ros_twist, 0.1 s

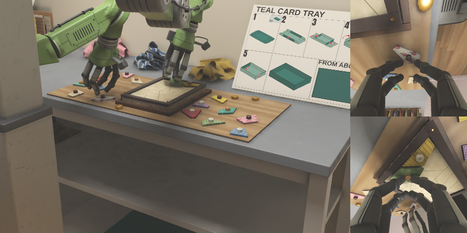R 577 21 66, -26 23 -94, -69 -73 1, 10, tips 18 -14 147, 18 12 147, -18 7 146, -18 -7 146. L 399 175 45, 4 34 -94, -99 14 0, 21, tips 18 19 147, 18 -19 146, -18 -18 146, -18 19 147. Base. Camera -603 -762 476, 78 51 -37, 55 -84 0

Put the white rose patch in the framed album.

right_twist: {linear: {x: -0.004, y: 0.003, z: -0.005}, angular: {x: 0.00, y: 0.00, z: 0.00}}
right_gripper: {position: 0.000}
right_thumb: {thumb_x: 0.000, thumb_y: 0.000, thumb_z: 0.000}
right_index: {index_x: 0.000, index_y: 0.000, index_z: 0.000}
right_middle: {middle_x: 0.000, middle_y: 0.000, middle_z: 0.000}
right_ring: {ring_x: 0.000, ring_y: 0.000, ring_z: 0.000}
left_twist: {linear: {x: 0.002, y: -0.005, z: -0.039}, angular: {x: 0.02, y: -0.05, z: 0.04}}
left_gripper: {position: 0.015}
left_thumb: {thumb_x: 0.000, thumb_y: -0.030, thumb_z: 0.000}
left_index: {index_x: 0.000, index_y: 0.020, index_z: 0.005}
left_middle: {middle_x: 0.000, middle_y: 0.020, middle_z: 0.005}
left_ring: {ring_x: 0.000, ring_y: -0.030, ring_z: 0.000}
cmd_vel: {linear: {x: 0.000, y: 0.000}, angular: {z: 0.00}}
